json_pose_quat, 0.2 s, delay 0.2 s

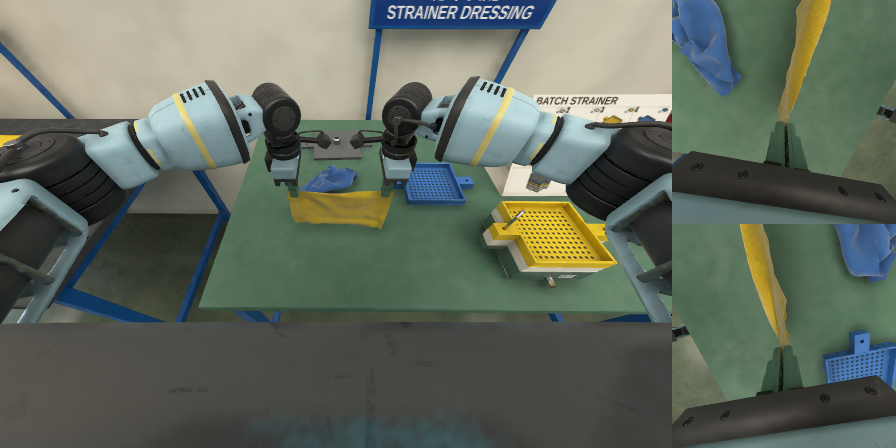R 548 -127 157, 0 0 -100, 100 0 0, 2. L 549 105 156, 1 -1 -100, -100 0 -1, 2. Base. Head 0 54. Camera 149 0 571, 58 0 -81, 0 -100 0
{"right": {"position": [0.548, -0.127, 0.157], "rotation": [0.001, 0.709, 0.705, 0.002], "gripper": 0.002}, "left": {"position": [0.549, 0.105, 0.156], "rotation": [0.001, 0.708, -0.706, 0.005], "gripper": 0.002}, "base": [0.000, 0.000, 0.000], "head": [-0.001, 0.951]}

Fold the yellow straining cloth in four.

{"right": {"position": [0.548, -0.127, 0.156], "gripper": 0.003}, "left": {"position": [0.549, 0.105, 0.155], "gripper": 0.003}, "head": [-0.003, 0.950]}
